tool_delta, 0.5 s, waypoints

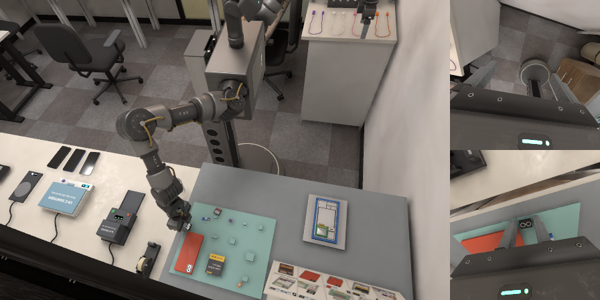R -319 1099 417, 0 100 0, 33 0 95, 34. L 518 826 1195, 0 100 0, -25 0 -97, 110. Base. Camera 1128, -11 81 57, 99 14 0

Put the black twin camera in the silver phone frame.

R500500507500500500487 L500500500 B500500500
